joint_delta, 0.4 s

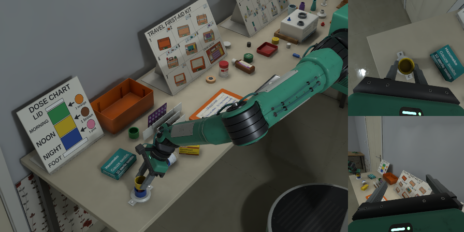R joints 24 40 -4 140 -114 55 -14, 501 -159 482, 66 75 -7, 73 -60 33, 110. L joints 24 91 -64 95 45 -47 -82, 417 745 72, 22 48 -85, 91 -42 0, 41. Torso joints 729. Base. Camera -461 1435 1319, 54 -53 -65, -70 -71 -1

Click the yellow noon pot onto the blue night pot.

L497484499480493508499490 B500500500
